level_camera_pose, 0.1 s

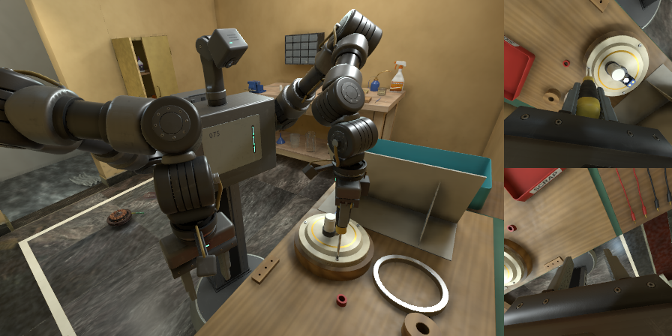R -106 386 288, 0 100 0, -83 0 -56, 56. L 194 406 465, 2 100 0, 29 -1 96, 29. Base. Camera 634, -3 48 88, 100 7 0
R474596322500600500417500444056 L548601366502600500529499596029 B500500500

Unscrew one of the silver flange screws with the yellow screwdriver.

L549603366501600500473500596000
